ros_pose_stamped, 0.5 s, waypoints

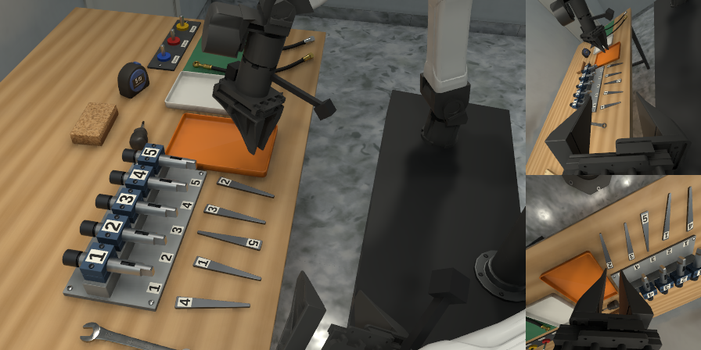R 371 -104 118, 21 17 -96, 37 90 24, 22. L 194 194 209, 48 -76 -44, -84 -24 -49, 75. Camera 195 478 662, 19 -68 -71, -96 -29 1
right_pose: {position: {x: 0.3709, y: -0.1039, z: 0.1184}, orientation: {x: 0.201, y: 0.970, z: 0.104, w: 0.089}}
right_gripper: {position: 0.0220}
left_pose: {position: {x: 0.1941, y: 0.1935, z: 0.2089}, orientation: {x: 0.597, y: -0.604, z: 0.516, w: 0.115}}
left_gripper: {position: 0.0750}

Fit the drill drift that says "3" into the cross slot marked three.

right_pose: {position: {x: 0.3983, y: -0.0686, z: 0.0931}, orientation: {x: 0.110, y: 0.969, z: 0.042, w: 0.218}}
right_gripper: {position: 0.0108}
